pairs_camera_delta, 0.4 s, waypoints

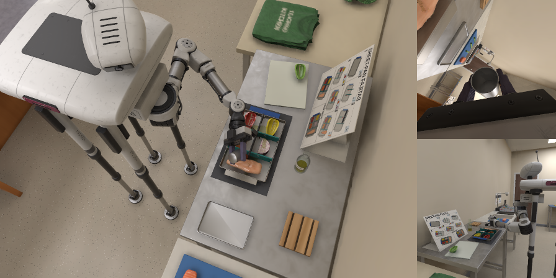R 114 80 1297, -2 92 -40, 68 -28 -68, 44. Base. Camera 1361, -8 -44 -90

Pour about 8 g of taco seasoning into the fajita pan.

position x=+21 y=+11 z=-23 rotation rx=+0.7 ry=+8.9 rz=-2.1 grip=-10 | base forward=+0 left=+0 turn_left=+0.0
